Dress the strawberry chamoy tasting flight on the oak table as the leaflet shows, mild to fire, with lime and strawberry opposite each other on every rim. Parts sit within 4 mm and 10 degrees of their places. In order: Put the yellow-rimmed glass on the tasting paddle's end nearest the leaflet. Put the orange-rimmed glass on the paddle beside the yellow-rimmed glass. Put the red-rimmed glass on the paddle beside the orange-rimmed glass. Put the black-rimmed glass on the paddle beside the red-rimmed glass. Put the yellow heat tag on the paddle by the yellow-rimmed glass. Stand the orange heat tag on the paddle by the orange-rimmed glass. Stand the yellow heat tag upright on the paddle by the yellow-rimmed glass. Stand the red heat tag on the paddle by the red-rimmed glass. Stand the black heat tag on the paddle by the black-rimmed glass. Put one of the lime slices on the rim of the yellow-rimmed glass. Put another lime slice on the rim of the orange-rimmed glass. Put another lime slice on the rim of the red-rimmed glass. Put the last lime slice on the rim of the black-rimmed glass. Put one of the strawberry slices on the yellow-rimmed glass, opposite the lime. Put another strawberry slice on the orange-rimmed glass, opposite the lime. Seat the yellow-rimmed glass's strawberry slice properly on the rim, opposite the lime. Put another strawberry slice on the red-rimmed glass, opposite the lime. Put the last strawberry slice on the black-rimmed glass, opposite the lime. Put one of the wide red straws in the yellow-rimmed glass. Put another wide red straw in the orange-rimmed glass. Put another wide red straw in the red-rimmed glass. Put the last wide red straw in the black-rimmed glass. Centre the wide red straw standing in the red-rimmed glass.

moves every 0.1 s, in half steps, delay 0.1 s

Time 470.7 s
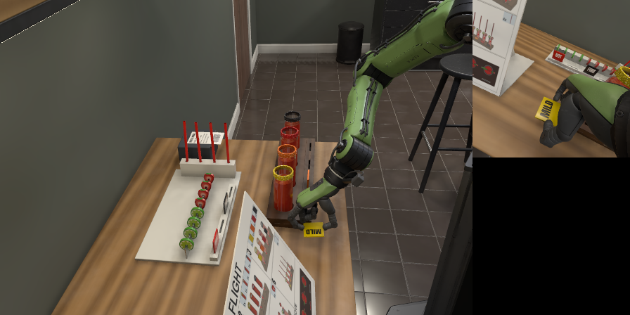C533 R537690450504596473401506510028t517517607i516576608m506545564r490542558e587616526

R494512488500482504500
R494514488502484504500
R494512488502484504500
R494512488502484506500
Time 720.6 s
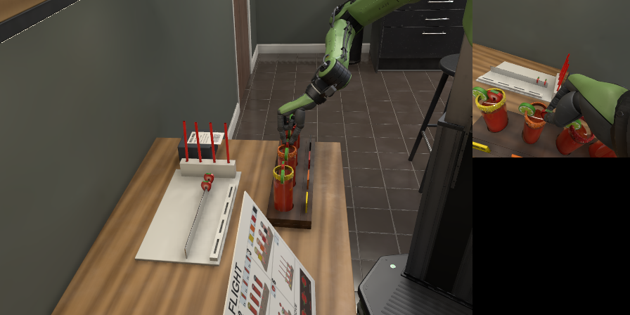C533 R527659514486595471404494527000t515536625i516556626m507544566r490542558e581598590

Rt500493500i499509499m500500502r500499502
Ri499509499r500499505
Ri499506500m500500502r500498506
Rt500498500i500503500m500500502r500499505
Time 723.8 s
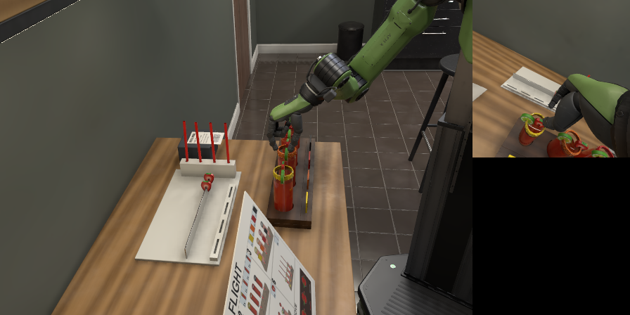C533 R521646483493599484402496518011t515528625i515566625m506543574r490540566e577634546

hold
hold
R500510502498500500500
R500522502
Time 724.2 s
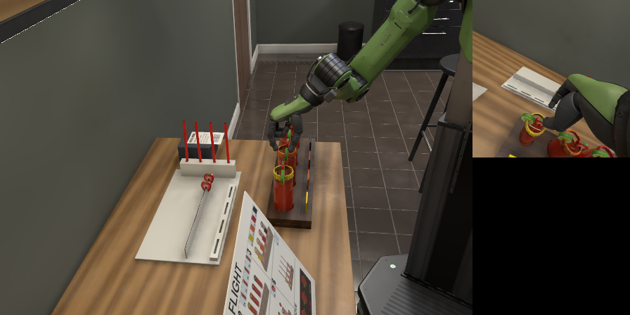C533 R521646483493598484402496518011t515528625i515566625m506543574r490540566e578634547

R500528502496500500500
R502528502494502500500
R502524502494502500500
R500522502494500500500
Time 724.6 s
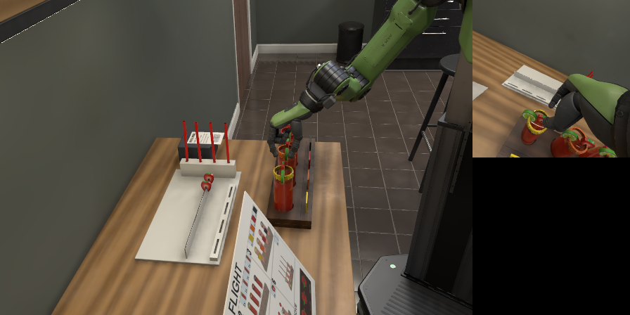C533 R521652484493598481402497519011t515528625i515566625m506543574r490540566e581634550

R500518500
R500514500496500500500
R500512500
R500510502498500500500
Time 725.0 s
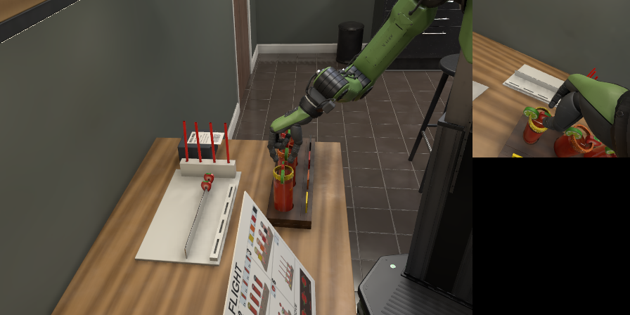C533 R521655484492597478402497519011t515528625i515566625m506543574r490540566e582635552

R500510500496500502500
R500510500
R502512500498500500500
R502510500498500500500
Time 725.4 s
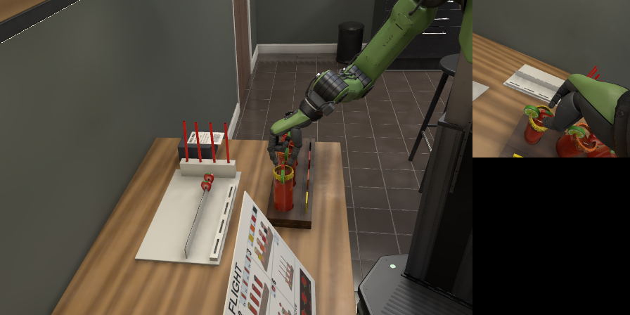C533 R521657484492597476402496519011t515528625i515566625m506543574r490540566e583635553

hold
R500502500
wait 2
Rt500506500i500496500
hold
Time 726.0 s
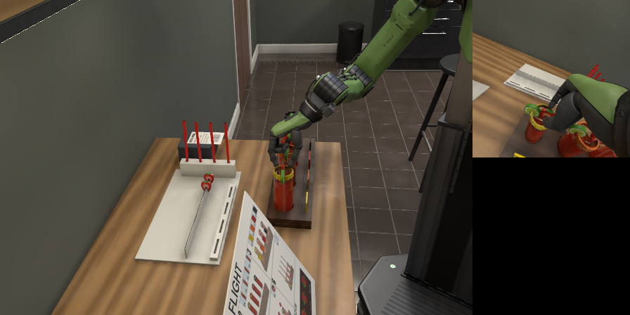C533 R521658484492597475402497519011t515528625i515566625m506543574r490540566e584635554

Ri500495500
Rt500505500i500495500
Rt500505500i500495500
Rt500505500i501495500
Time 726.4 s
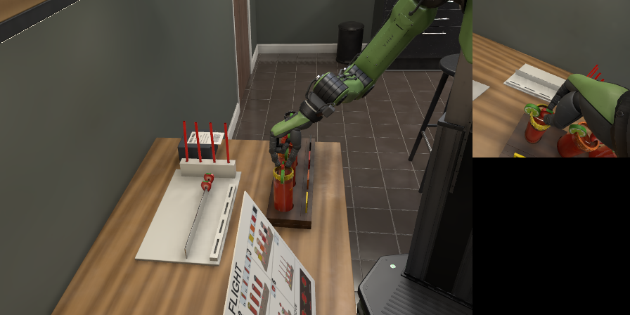C533 R521658484492597475402497519002t515535625i516561625m506543574r490540566e584635554

Rt500505500i501495500
Rt500502500i501495500
Rt500504499i500496499
Rt501507497i501494497m500500497r500500498
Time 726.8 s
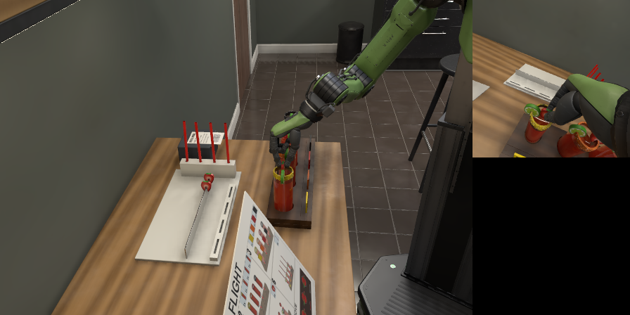C533 R521658484492597475402497519000t515538625i516557626m506543574r490540566e584635554

Rr500500497
Rt501510497i501492497m500500497
Rt501509498i501492498m500500497r500500497
Rm500500497r500500497
